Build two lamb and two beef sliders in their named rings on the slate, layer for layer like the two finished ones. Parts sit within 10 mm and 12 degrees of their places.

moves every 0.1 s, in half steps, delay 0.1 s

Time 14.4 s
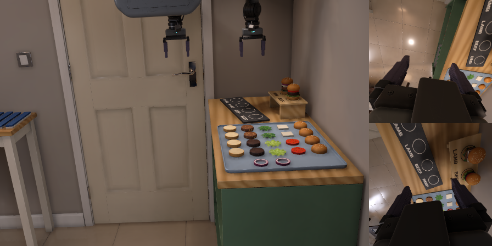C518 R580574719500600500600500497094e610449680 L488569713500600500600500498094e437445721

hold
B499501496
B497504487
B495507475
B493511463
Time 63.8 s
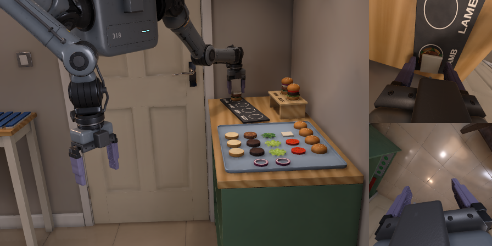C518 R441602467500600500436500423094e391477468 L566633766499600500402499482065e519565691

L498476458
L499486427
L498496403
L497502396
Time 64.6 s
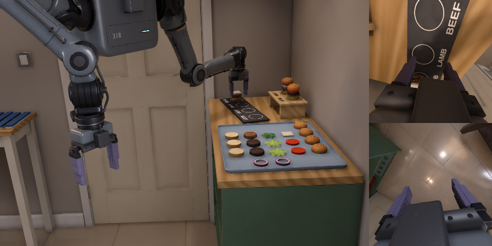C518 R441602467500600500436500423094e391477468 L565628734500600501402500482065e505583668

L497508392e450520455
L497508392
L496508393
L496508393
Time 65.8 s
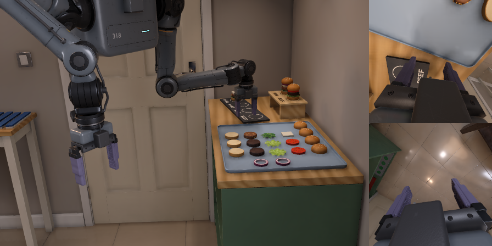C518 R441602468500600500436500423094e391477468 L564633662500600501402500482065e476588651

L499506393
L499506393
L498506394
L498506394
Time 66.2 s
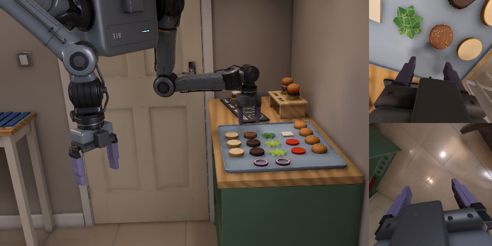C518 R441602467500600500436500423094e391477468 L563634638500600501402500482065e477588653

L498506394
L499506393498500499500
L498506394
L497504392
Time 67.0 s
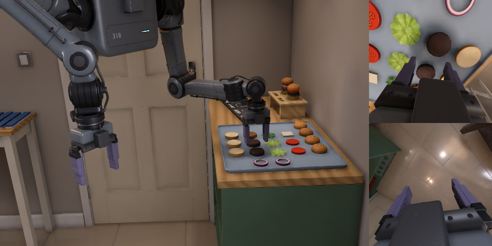C518 R441602468500600500436500423094e391477468 L563637590500600501402501482065e493589645

L497504396
L498504403
L499504427
L498502453
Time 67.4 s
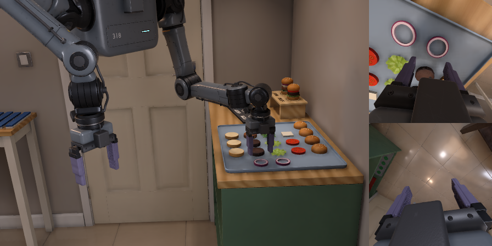C518 R441602467500600500436500423094e391477468 L562638567500600500402500482065e501587631

L498502478
hold
hold
hold
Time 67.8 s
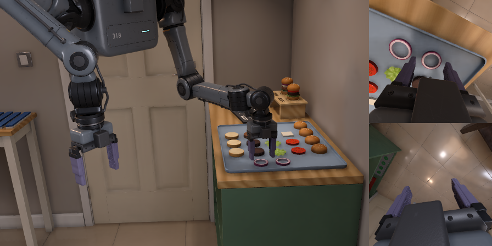C518 R441602467500600500436500423094e391477468 L562639560500600500402500482065e502586626

L499516502500498500497
L497530501
L497528501
L500516500
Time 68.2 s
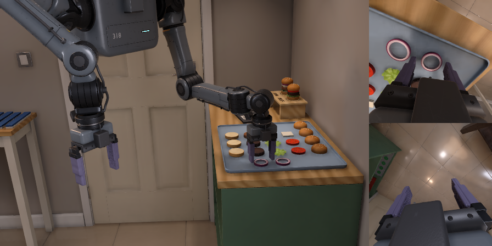C518 R441602467500600500436500423094e391477468 L562642561500600500402500481065e501586626

L500506500
L500502500500500500497
hold
L500500500500500500497
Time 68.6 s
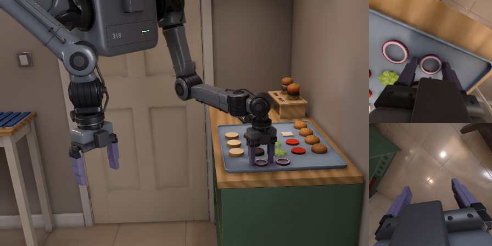C518 R441602467500600500436500423094e391477468 L562644561500600500402500481059e501586625

hold
L500500500500500500497
hold
L500500500500500500497
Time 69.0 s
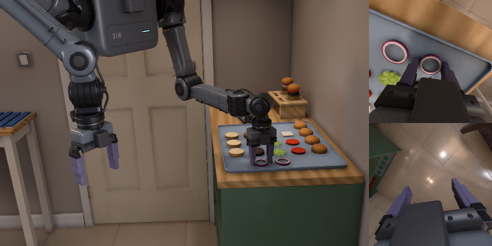C518 R441602467500600500436500423094e391477468 L562644561500600500402500481053e501586625

hold
L500500500500500500497
hold
L500498500
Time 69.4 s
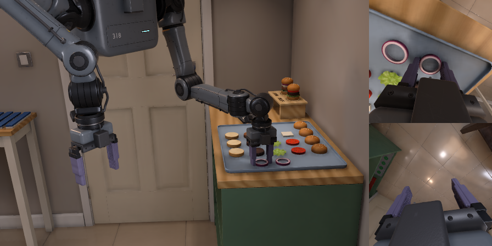C518 R441602467500600500436500423094e391477468 L562644561500600500402500481050e501586625

L500490500
L500480500500500500497
L502474501500500500496
L500474500500500500508
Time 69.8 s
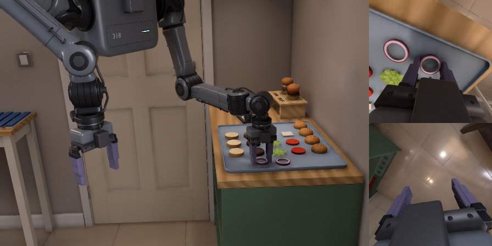C518 R441602467500600500436500423094e391477468 L562642561500600500402500481048e501586626

hold
L500496500500500500508
hold
hold
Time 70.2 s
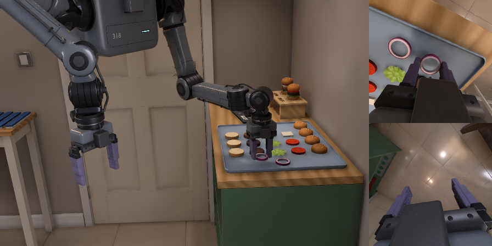C518 R441602467500600500436500423094e391477468 L562639561500600500402500481047e502586627

hold
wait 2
L500498521
L501496544
L503496574e485510549
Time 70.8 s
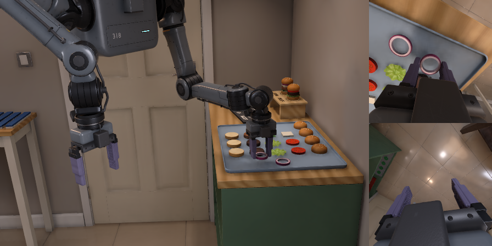C518 R441602467500600500436500423094e391477468 L562638564501600500402501481046e502586628

L502496597499498502500e478510561
L501494607e469508565
L503494608502496501500
L503494608
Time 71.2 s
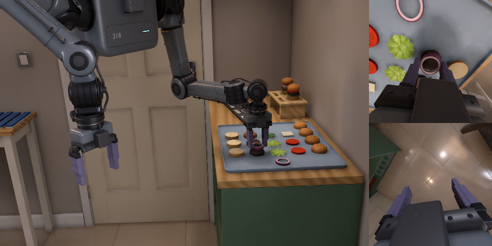C518 R441602468500600500436500423094e391477468 L562637585500600499402500480046e496589640

L503494608501498498500
L503494608500498500500
L503494608500496500500
L504494607
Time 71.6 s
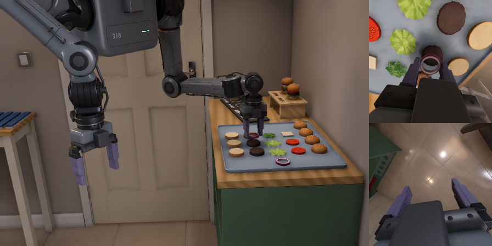C518 R441602467500600500436500423094e391477468 L563635612500600499403500477046e484589652

L503494608502498501500
L503494608502496501500
L505492609
L504492607
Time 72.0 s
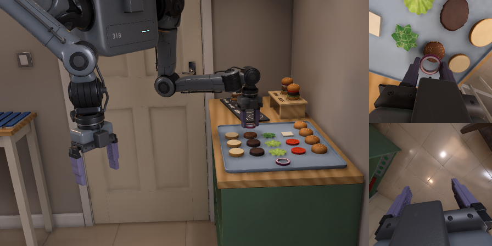C518 R441602468500600500436500423094e391477468 L563634634500600499403500476046e478588653

L504494607503498499500
L503494608503496499500e502500501
L503494608500496500500e512502499
L505494608500496500500e519502499
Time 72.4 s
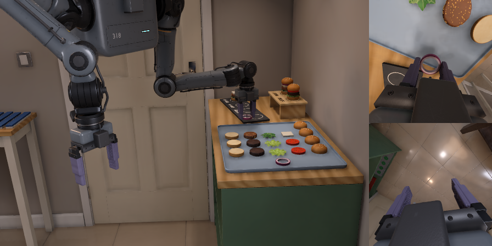C518 R441602467500600500436500423094e391477468 L563632658500600500404500474046e476588652

L505494608
L505492609502498501500
L503492608
L503492608503496499500
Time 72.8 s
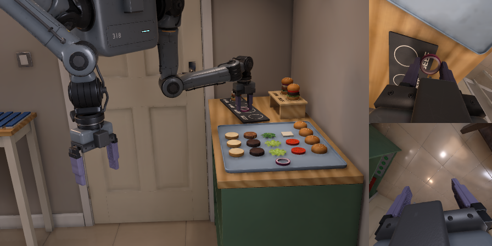C518 R441602467500600500436500423094e391477468 L564631683500600499404499472046e481589652

L503494608
L505494609500498500500
L505492609500498500500
L504492607502496501500
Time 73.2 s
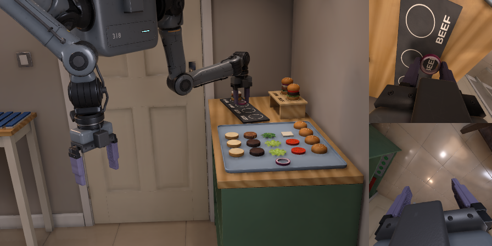C518 R441602467500600500436500423094e391477468 L565629707500600499405500470046e491588656

L504492607
L503492608501498498500
L503492608501496498500
L503492608
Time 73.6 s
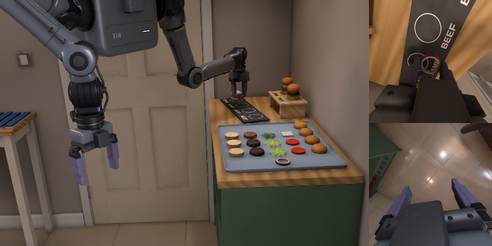C518 R441602467500600500436500423094e391477468 L565628731500600499405500468046e502584666

L503492608502498501500
L503494604502496501500
L504498598
L502504581503498499500
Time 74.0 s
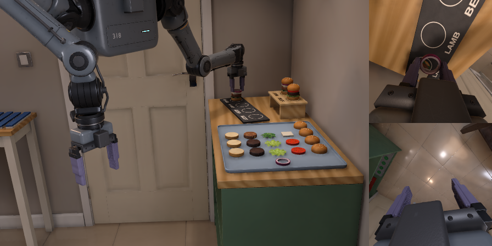C518 R441602468500600500436500423094e391477468 L565627755500600499406499465046e513575680

L501510562503496499500
L499518536
L501520514
L501514503
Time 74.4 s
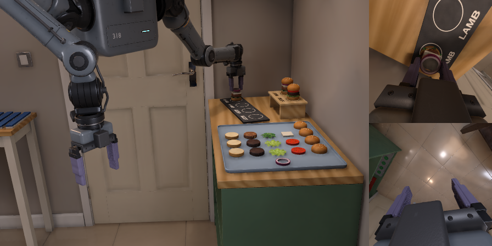C518 R441602468500600500436500423094e391477468 L566630766500600500407500464046e519565690

hold
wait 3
L498500499500500500522
hold
L500500500
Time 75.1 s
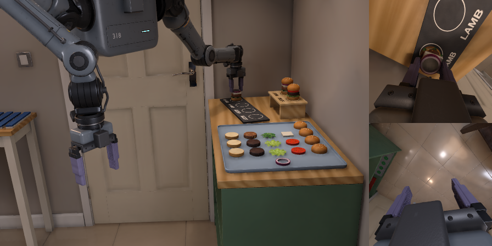C518 R441602467500600500436500423094e391477468 L566630766500600500407500464046e519566690

hold
hold
hold
L504508493
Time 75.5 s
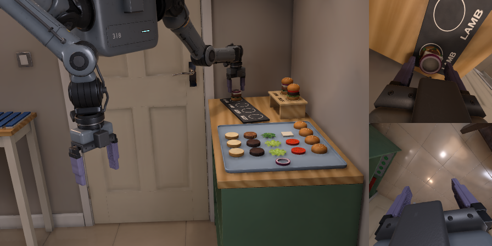C518 R441602467500600500436500423094e391477468 L566630766500600500407500464068e519566690

L510520478
L514526453500498500500
L517524423500494500500
L519518401500490500500
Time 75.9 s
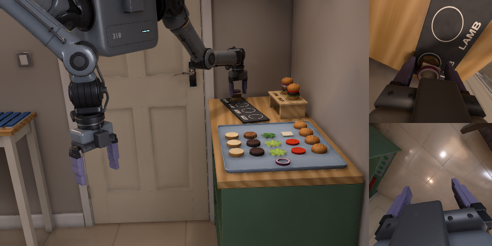C518 R441602468500600500436500423094e391477468 L568634759500600500407500462068e518569686

L520508392499488502500
L518500391499488502500
L517498393498490499500
L517498393498490499500e473526453
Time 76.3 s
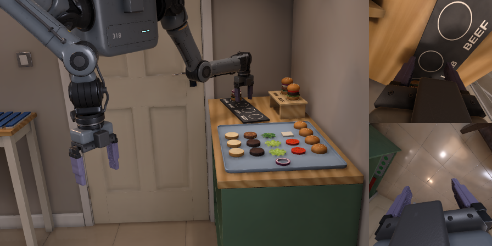C518 R441602468500600500436500423094e391477468 L573636735500600500411500454068e512579671

L517498393500488500500e473520462
L519496394500488500500
L517496393497490501500
L519498394497490501500
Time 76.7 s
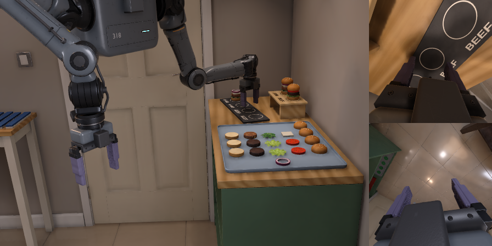C518 R441602467500600500436500423094e391477468 L577635708500600500416500446068e504585660

L525496395500490500500
L531496396500490500500
L535496398498488499500
L541496399497488501500
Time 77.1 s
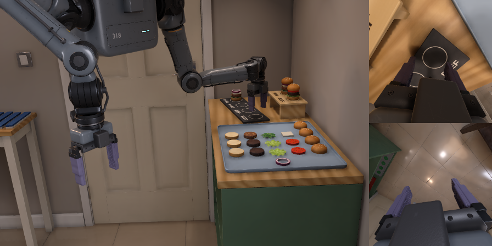C518 R441602467500600500436500423094e391477468 L583634687500600500420500440068e502586658

L548496403499490502500
L559496412500490500500
L567496418498488499500
L578496424498488499500
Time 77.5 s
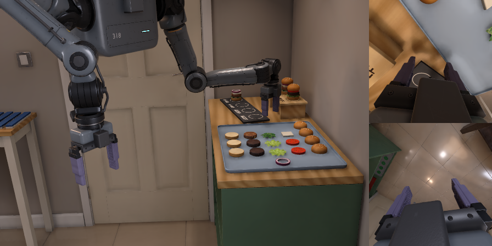C518 R440602468500600500436500423094e391477468 L597633664500600500426500432068e512584652

L587496436500490500500
L590498444500490500500e590460455
L585500448499490497500e587454449
L566508458499492497500e565458456
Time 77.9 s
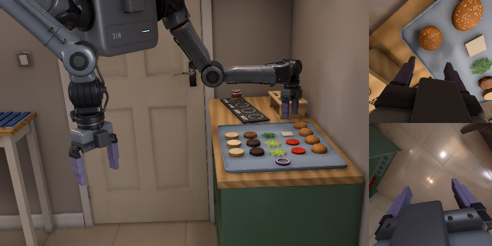C518 R441602468500600500436500423094e391477468 L614633652499600500432499427068e526578646

L538516475500496500500e537472470
L516518491
hold
hold
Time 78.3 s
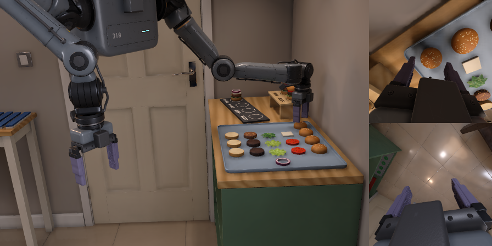C518 R441602468500600500436500423094e391477468 L622636648499600500434500425068e537571639

hold
hold
hold
L498528499500500500497
L498552499500500500496
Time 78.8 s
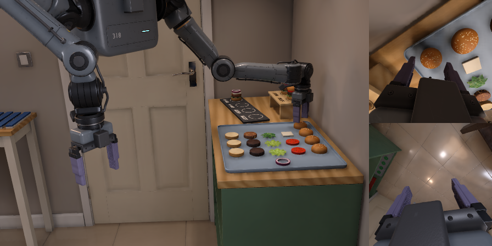C518 R441602467500600500436500423094e391477468 L622636648500600500433500425068e536572638

L499542497
L502518501501500498500
L502506501501500498497
hold
